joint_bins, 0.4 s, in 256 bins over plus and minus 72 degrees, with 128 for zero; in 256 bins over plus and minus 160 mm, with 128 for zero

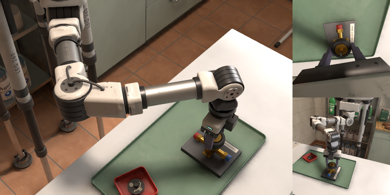R joints 42 95 -85 93 -85 94 -136, 781 46 81, 0 0 -100, -13 99 0, 58. Torso joints 603. Camera 1067 -566 1010, -43 48 -76, 74 67 1

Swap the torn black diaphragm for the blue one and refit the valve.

128 127 127 128 127 127 128 111 128
